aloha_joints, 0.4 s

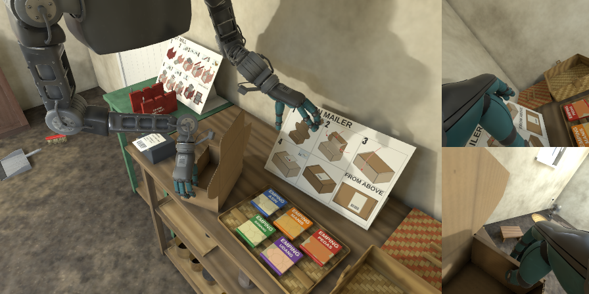R joints -13 6 -57 93 -45 -90 122, 265 -25 76, 17 10 -98, 53 -85 1, 19, tips 15 28 124, 21 61 126, 4 63 125, -12 63 122. L joints -21 30 -17 135 -25 -65 53, 432 252 302, 36 10 -93, -90 -24 -37, 96, tips 15 12 123, 21 -106 124, 4 -106 125, -13 -107 122. Torso joints 754. Base. Camera 833 -400 832, -58 51 -64, 66 75 0
[-0.359, 0.524, -0.298, 2.351, -0.430, -1.126, 0.930, 1.00, 0.015, 0.012, 0.123, 0.021, -0.106, 0.124, 0.004, -0.106, 0.125, -0.013, -0.107, 0.122, -0.222, 0.102, -0.992, 1.627, -0.793, -1.577, 2.136, 0.20, 0.015, 0.028, 0.124, 0.021, 0.061, 0.126, 0.004, 0.063, 0.125, -0.012, 0.063, 0.122, 0.754, 0.000, 0.000, 0.000]

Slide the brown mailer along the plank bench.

[-0.359, 0.524, -0.298, 2.351, -0.429, -1.126, 0.930, 1.00, 0.015, 0.012, 0.123, 0.021, -0.106, 0.124, 0.004, -0.106, 0.125, -0.013, -0.107, 0.122, -0.222, 0.102, -0.992, 1.627, -0.792, -1.577, 2.136, 0.08, 0.015, 0.030, 0.125, 0.021, 0.050, 0.125, 0.004, 0.055, 0.125, -0.012, 0.053, 0.122, 0.754, 0.000, 0.000, 0.000]
